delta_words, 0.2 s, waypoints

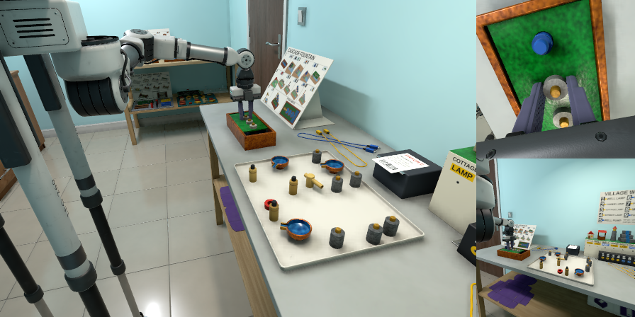R 16 398 1073, 0 100 0, 96 0 28, 27. Base. Camera 1262, -2 48 88, 100 4 0

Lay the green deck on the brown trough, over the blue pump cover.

R up 1 tipaway 0 close 12 B500500500
